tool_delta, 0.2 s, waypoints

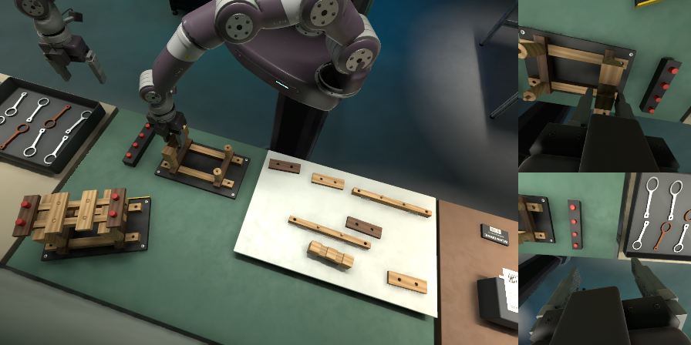R -490 595 629, 0 100 0, -100 0 4, 94. L -233 720 499, 1 100 0, -96 0 29, 42. Base. Camera 819, 5 88 47, 100 -5 0

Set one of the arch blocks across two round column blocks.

R500500500 L502493476500500498500 B500500500
